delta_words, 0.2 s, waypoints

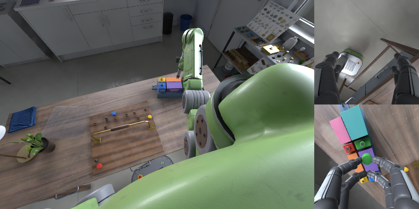R 155 579 546, -4 100 1, -27 0 -96, 20, tips 18 -17 147, 18 20 147, -18 7 143, -18 -7 143. L -533 650 -337, 0 100 0, -84 0 55, 126, tips 18 74 147, 18 -74 147, -18 -74 147, -18 74 147. Base. Head -30 60. Camera 775, 0 87 50, 100 0 0

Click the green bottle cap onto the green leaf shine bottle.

R right 30 down 20 away 10 cw 1 close 14t500511496i500484495m500497499r500503499 L right 0 B500500500
